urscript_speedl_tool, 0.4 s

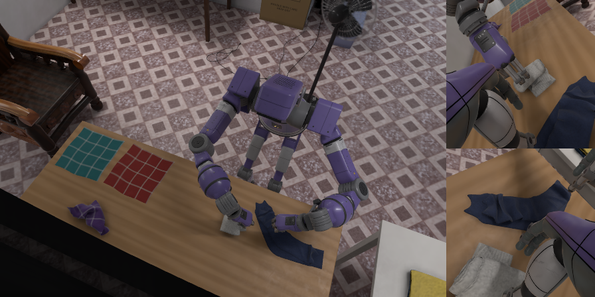R 83 1282 406, -24 97 4, 95 25 -18, 60, tips 15 9 125, 24 84 125, 6 84 126, -10 40 66. L 259 1222 361, 0 100 -1, 98 0 -18, 24, tips 15 -19 124, 15 -74 125, 7 -43 74, -10 -40 66. Base. Camera 2184, 1 86 52, 100 -1 0

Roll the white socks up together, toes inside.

speedl(in_tool([0.001, -0.051, 0.000, -0.54, 0.00, -0.01]), a=5) # right
rq_move(97) # right
set_thumb([0.000, 0.000, 0.000]) # right
set_index([0.000, 0.000, 0.000]) # right
set_middle([0.000, 0.000, 0.000]) # right
set_ring([0.000, 0.000, 0.000]) # right
speedl(in_tool([0.000, 0.000, 0.000, 0.00, 0.00, 0.00]), a=5) # left
rq_move(191) # left
set_thumb([0.000, 0.000, 0.000]) # left
set_index([0.000, 0.000, 0.000]) # left
set_middle([0.000, 0.000, 0.000]) # left
set_ring([0.000, 0.000, 0.000]) # left
set_base([0.000, 0.000, 0.000])
